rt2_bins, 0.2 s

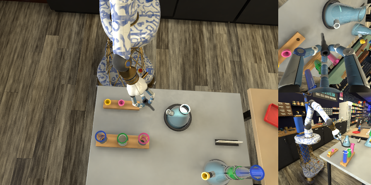R 576 64 172, 37 37 -85, 87 19 46, 21, tips 0 -18 146, 17 10 146, -15 8 145. Camera 876 -33 1082, -35 7 -93, 9 100 5

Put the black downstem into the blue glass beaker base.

0 135 137 133 152 133 119 245 128 128 128 128 128 128 128 128 128
